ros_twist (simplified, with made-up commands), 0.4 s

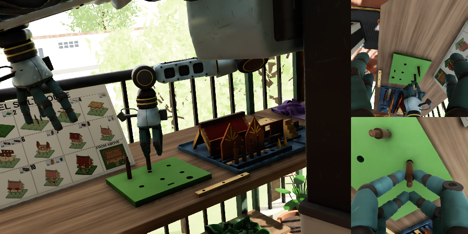R 466 -22 80, 0 0 -100, 69 -73 0, 7, tips 19 -11 130, 19 12 131, -19 5 129, -19 -6 129. L 423 278 258, 2 -21 -98, 100 7 0, 112, tips 19 66 131, 19 -66 131, -19 -66 131, -19 66 131. Base. Camera -298 556 398, 73 -65 -23, -68 -73 -11

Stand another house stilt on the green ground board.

right_twist: {linear: {x: 0.000, y: 0.002, z: -0.021}, angular: {x: 0.00, y: 0.00, z: 0.01}}
right_gripper: {position: 0.000}
right_thumb: {thumb_x: 0.000, thumb_y: 0.000, thumb_z: 0.000}
right_index: {index_x: 0.000, index_y: 0.000, index_z: 0.000}
right_middle: {middle_x: 0.000, middle_y: 0.000, middle_z: 0.000}
right_ring: {ring_x: 0.000, ring_y: 0.000, ring_z: 0.000}
left_twist: {linear: {x: 0.000, y: 0.000, z: 0.000}, angular: {x: 0.00, y: 0.00, z: 0.00}}
left_gripper: {position: 0.111}
left_thumb: {thumb_x: 0.000, thumb_y: 0.000, thumb_z: 0.000}
left_index: {index_x: 0.000, index_y: 0.000, index_z: 0.000}
left_middle: {middle_x: 0.000, middle_y: 0.000, middle_z: 0.000}
left_ring: {ring_x: 0.000, ring_y: 0.000, ring_z: 0.000}
cmd_vel: {linear: {x: 0.000, y: 0.000}, angular: {z: 0.000}}
